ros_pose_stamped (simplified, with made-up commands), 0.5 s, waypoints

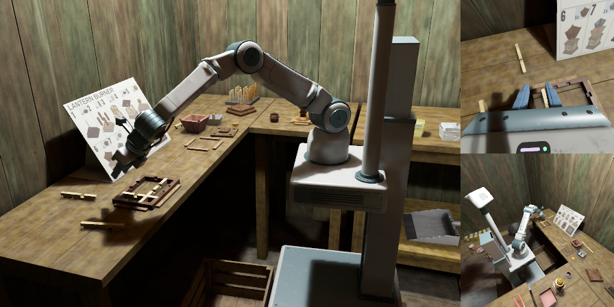R 671 376 101, 62 -18 -76, -27 -96 1, 33. Base. Camera 39 1432 637, 24 -89 -38, -97 -24 -4
pose: {position: {x: 0.6711, y: 0.3759, z: 0.1008}, orientation: {x: 0.930, y: -0.126, z: 0.341, w: 0.052}}
gripper: {position: 0.0329}
base: {forward: 0.0000, left: 0.0000, turn_left: 0.000}

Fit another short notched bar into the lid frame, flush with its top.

pose: {position: {x: 0.7149, y: 0.3963, z: 0.0916}, orientation: {x: 0.936, y: -0.011, z: 0.351, w: 0.002}}
base: {forward: 0.0001, left: 0.0000, turn_left: 0.000}
